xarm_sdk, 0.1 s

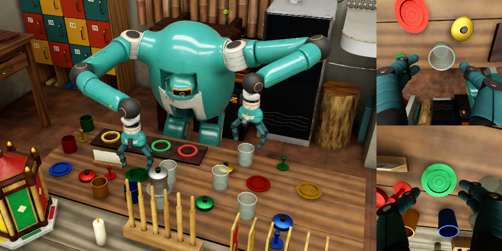R 548 -31 818, 1 0 -100, -15 99 0, 73, tips 0 -45 146, 12 44 147, -12 44 147. L 368 346 876, 1 0 -100, -15 -99 0, 76, tips 0 47 145, 12 -46 147, -12 -46 147. Base. Camera 1580 524 1723, -80 -27 -54, -31 95 -2
right.set_servo_cartesian([548.5, -30.8, 817.9, 179.9, 0.3, -171.5])
right.set_gripper_position(491)
right.move_thumb(0.0, -45.4, 145.9)
right.move_index(11.5, 44.5, 146.8)
right.move_middle(-11.5, 44.5, 146.8)
left.set_servo_cartesian([367.7, 346.5, 875.8, 179.8, -0.8, -8.4])
left.set_gripper_position(515)
left.move_thumb(0.0, 47.3, 145.1)
left.move_index(11.5, -46.1, 146.9)
left.move_middle(-11.5, -46.1, 146.9)
base.move(0.0, 0.0, 0.0)

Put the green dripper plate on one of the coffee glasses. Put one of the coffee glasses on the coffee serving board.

right.set_servo_cartesian([548.9, -31.0, 814.9, 179.9, 0.3, -171.5])
right.set_gripper_position(498)
right.move_thumb(0.0, -45.7, 145.9)
right.move_index(11.5, 45.4, 146.8)
right.move_middle(-11.5, 45.5, 146.8)
left.set_servo_cartesian([367.7, 345.5, 872.8, 179.9, -0.6, -8.4])
left.set_gripper_position(504)
left.move_thumb(0.0, 44.9, 145.6)
left.move_index(11.5, -44.3, 146.9)
left.move_middle(-11.5, -44.3, 146.9)
